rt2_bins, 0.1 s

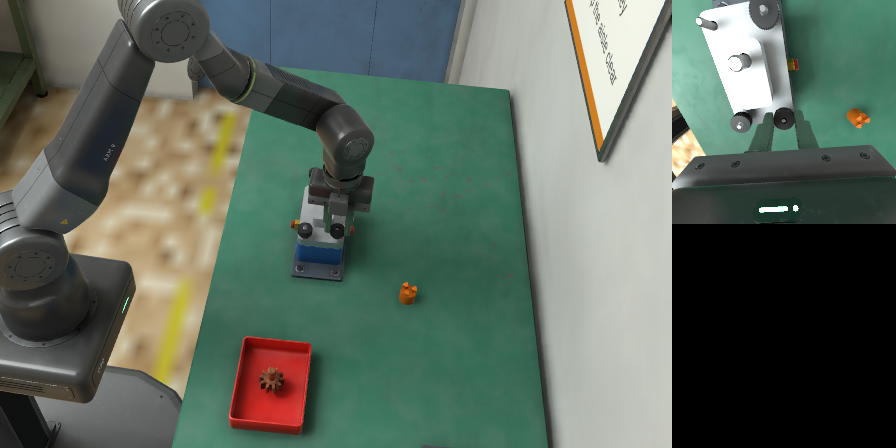R 532 239 109, 0 -1 -100, 100 -2 0, 26. Base. Camera 591 -696 1175, -4 66 -75, 99 14 6

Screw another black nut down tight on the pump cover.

0 128 128 127 128 128 128 254 128 128 128
